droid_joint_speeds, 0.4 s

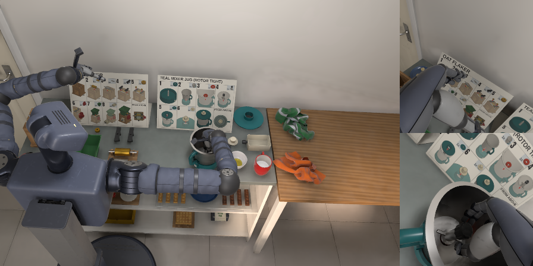R joints 51 93 -73 101 93 -32 -10, 459 -492 124, 0 -1 -100, 97 25 0, 38, tips 15 20 124, 23 74 126, 7 73 125, -10 40 66, -21 39 60. L joints 98 27 -70 111 -126 98 -37, 569 26 450, 47 -59 -66, -67 -72 17, 96, tips 15 12 123, 21 -106 124, 4 -106 125, -13 -107 122, -28 -104 102. Torso joints 792. Base. Camera -536 -444 1460, 63 0 -78, 5 -100 5

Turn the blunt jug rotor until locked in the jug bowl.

[0.00, -0.01, 0.00, -0.03, 0.10, -0.02, -0.15, 0.68, 0.000, 0.013, 0.000, -0.001, -0.016, 0.000, 0.000, -0.012, 0.000, 0.000, 0.000, 0.000, 0.000, 0.000, 0.000, 0.00, 0.00, 0.00, 0.00, 0.00, 0.00, 0.00, 0.00, 0.000, 0.000, 0.000, 0.000, 0.000, 0.000, 0.000, 0.000, 0.000, 0.000, 0.000, 0.000, 0.000, 0.000, 0.000, 0.000, 0.000, 0.000, 0.000]
